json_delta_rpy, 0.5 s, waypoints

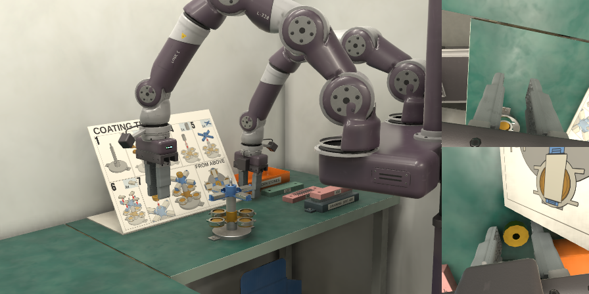R 536 -150 19, 7 -1 -100, 100 -7 7, 38. L 440 351 158, -1 0 -100, 98 -20 -1, 28. Base. Camera -443 1281 519, 59 -78 -20, -80 -60 -3

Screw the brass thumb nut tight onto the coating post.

{"right": {"position": {"x": 0.0, "y": -0.1, "z": -1.9}, "rotation": {"roll": 0.2, "pitch": -0.4, "yaw": 0.0}, "grip": 0.03}, "left": {"position": {"x": 0.1, "y": 0.0, "z": -0.1}, "rotation": {"roll": 0.1, "pitch": 0.0, "yaw": 0.0}}, "base": {"forward": 0.0, "left": -0.1, "turn_left": 0.0}}
